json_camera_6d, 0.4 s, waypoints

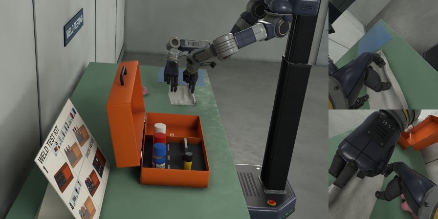R 49 -121 2272, -7 92 40, 0 40 -92, 56, tips 15 11 125, 24 82 125, 6 82 125, -10 40 66, -21 39 60. L 152 -114 2278, -7 91 40, 0 40 -92, 56, tips 15 -11 124, 24 -82 125, 7 -82 125, -10 -40 66, -22 -39 59. Base. Camera 837, 7 -91 -40
{"right": {"position": [0.049, -0.121, 2.272], "rotation": [0.998, 0.063, 0.030, 0.002, 0.396, -0.918], "gripper": 0.056, "thumb": [0.015, 0.011, 0.125], "index": [0.024, 0.082, 0.125], "middle": [0.006, 0.082, 0.125], "ring": [-0.010, 0.040, 0.066], "little": [-0.021, 0.039, 0.060]}, "left": {"position": [0.152, -0.114, 2.278], "rotation": [0.998, 0.064, 0.028, 0.000, 0.399, -0.917], "gripper": 0.056, "thumb": [0.015, -0.011, 0.124], "index": [0.024, -0.082, 0.125], "middle": [0.007, -0.082, 0.125], "ring": [-0.010, -0.040, 0.066], "little": [-0.022, -0.039, 0.059]}, "base": [0.000, 0.000, 0.000]}

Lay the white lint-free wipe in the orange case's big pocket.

{"right": {"position": [0.050, -0.096, 2.282], "rotation": [0.997, 0.064, 0.031, 0.003, 0.400, -0.917], "gripper": 0.057, "thumb": [0.015, 0.011, 0.125], "index": [0.024, 0.082, 0.125], "middle": [0.006, 0.083, 0.125], "ring": [-0.010, 0.040, 0.065], "little": [-0.021, 0.039, 0.060]}, "left": {"position": [0.150, -0.090, 2.288], "rotation": [0.998, 0.064, 0.029, 0.001, 0.399, -0.917], "gripper": 0.056, "thumb": [0.015, -0.011, 0.124], "index": [0.024, -0.082, 0.125], "middle": [0.007, -0.082, 0.125], "ring": [-0.010, -0.040, 0.066], "little": [-0.021, -0.039, 0.059]}, "base": [0.000, 0.000, 0.000]}
